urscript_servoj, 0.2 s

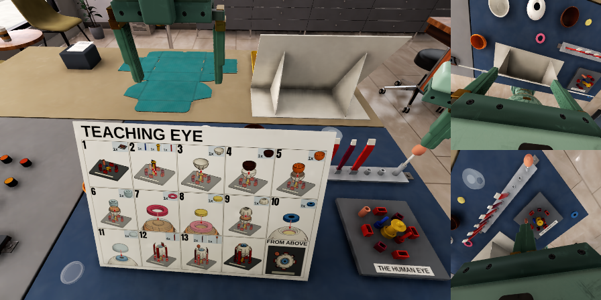R joints 117 68 -91 110 -125 127 -148, 455 -354 223, 0 -1 -100, -57 -82 1, 0. L joints 141 21 -105 90 163 -111 100, 475 81 332, -1 0 -100, 0 -100 0, 110. Torso joints 254. Base. Camera 181 1 487, 67 2 -74, 3 -100 0
servoj([2.0490, 1.1905, -1.5842, 1.9205, -2.1873, 2.2174, -2.5793]) # right
rq_move(255) # right
servoj([2.4605, 0.3707, -1.8411, 1.5671, 2.8431, -1.9445, 1.7477]) # left
rq_move(0) # left
set_torso([0.254])
set_base([0.000, 0.000, 0.0000])

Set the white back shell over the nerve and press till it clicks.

servoj([2.0475, 1.1900, -1.5845, 1.9192, -2.1872, 2.2160, -2.5794]) # right
servoj([2.3956, 0.4141, -1.8544, 1.5617, 2.7634, -1.9254, 1.6996]) # left
